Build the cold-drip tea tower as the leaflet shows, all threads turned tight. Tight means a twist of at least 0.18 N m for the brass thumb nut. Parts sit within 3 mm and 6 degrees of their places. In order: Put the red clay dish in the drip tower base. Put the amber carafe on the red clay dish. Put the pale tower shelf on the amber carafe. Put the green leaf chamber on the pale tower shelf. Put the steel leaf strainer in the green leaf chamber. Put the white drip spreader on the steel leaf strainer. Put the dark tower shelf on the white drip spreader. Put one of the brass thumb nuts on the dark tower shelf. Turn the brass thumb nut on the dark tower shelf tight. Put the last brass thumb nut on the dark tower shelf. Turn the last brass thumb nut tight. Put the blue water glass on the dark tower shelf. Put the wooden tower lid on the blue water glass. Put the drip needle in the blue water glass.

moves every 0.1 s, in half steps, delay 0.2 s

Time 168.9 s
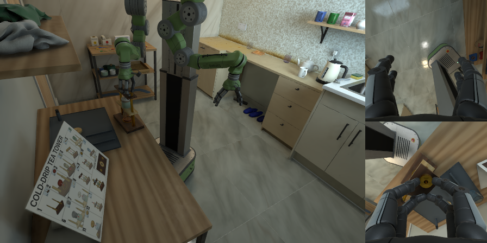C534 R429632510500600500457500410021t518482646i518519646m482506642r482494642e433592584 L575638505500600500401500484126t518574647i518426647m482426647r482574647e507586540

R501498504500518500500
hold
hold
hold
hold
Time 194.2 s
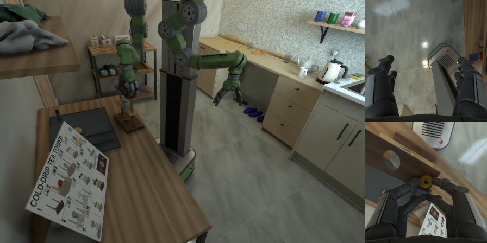C534 R431633504500600500589500455020t519482646i518518646m482505642r482494642e433596577 L575638505500600500401500484126t518574647i518426647m482426647r482574647e507587540

R495500505500540500500
R495500505500538500500
R497500505500528500500t501520491i500471487m500485492r500515492
R497500503500518500500
R501500502500498500500i499472487
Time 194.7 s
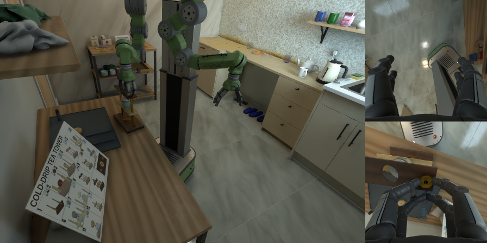C534 R430633505500600500569500428019t517482646i518518646m482505642r482494642e433597577 L575638505500600500401500484126t518574647i518426647m482426647r482574647e507587540

Ri499472487
Ri499472487
hold
hold
R499500504500516500500
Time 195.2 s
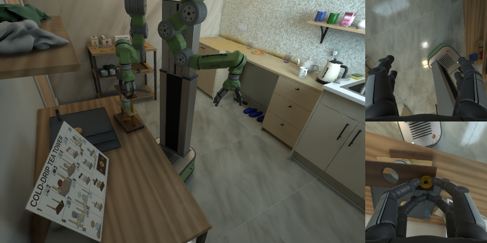C534 R430633505500600500569500427020t518482646i518518646m482505642r482494642e433597577 L575638505500600500401500484126t518574647i518426647m482426647r482574647e507587540

R497500505500532500500e499500502
R496500507500538500500
R498500507498536501500e500494508 Le500502500
R497500505498524501500
R499500502500510500500
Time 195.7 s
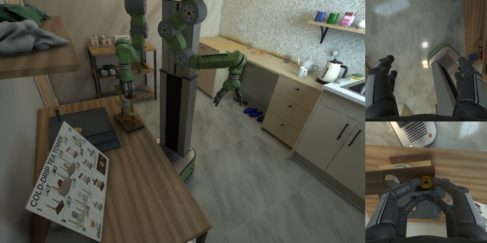C534 R430633506500600500549500413020t518482646i518518646m482505642r482494642e433597578 L575638505500600500401500484126t518574647i518426647m482426647r482574647e507587540

hold
Ri499471487
R499500502500504500500i499471487
R499500504500516500500i499471487
R497500505500528500500i498471487
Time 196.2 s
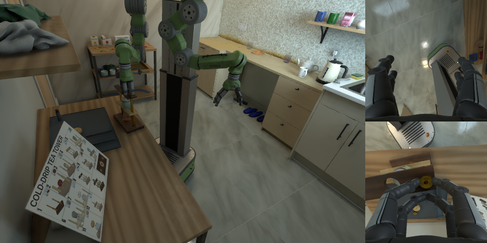C534 R430633506500600500545500411020t517482646i518518646m482505642r482494642e433597579 L575638505500600500401500484126t518574647i518426647m482426647r482574647e507587540

R497500505500522500500i498471487
R499500502500510500500i498471487
Ri498471487
Ri498471487
R501500502500504500500i498471487
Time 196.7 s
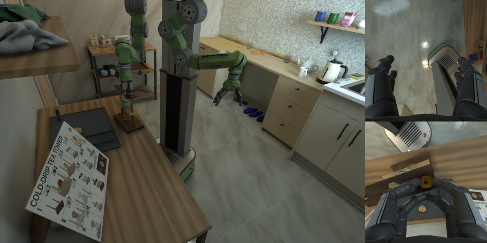C534 R429633507500600500534500406020t517482646i518519646m482505642r482494642e432597579 L575638505500600500401500484126t518574647i518426647m482426647r482574647e507587540

R499500504500518500500i498471487
R500500506498530501500i498471487
R499500504498524501500i498471487
R499500502500510500500i498471487
Ri498471486
Ri497471486
